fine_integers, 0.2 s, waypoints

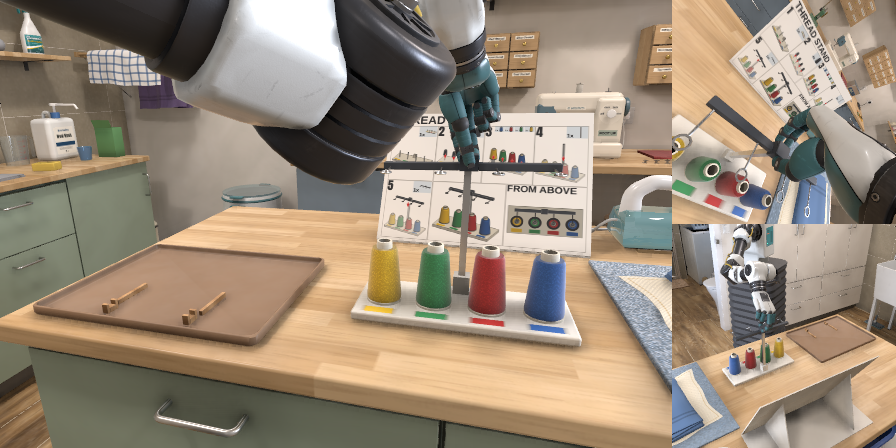R 433 -736 226, -12 -21 -97, 88 -48 -1, 18, tips 14 30 125, 23 62 125, 6 62 125, -10 43 56, -22 42 51. Base. Camera -147 -407 317, 94 -22 -28, -23 -97 -2
43337,-73580,22592,25884,15348,-3209,1754,1417,2961,12456,2336,6227,12526,581,6204,12520,-993,4320,5606,-2185,4160,5075,0,0,0

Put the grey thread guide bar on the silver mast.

43344,-73568,22228,25889,15350,-3201,304,1476,4173,12148,2281,5794,12404,603,5626,12329,-1016,4263,5586,-2129,4120,5105,0,-2,1
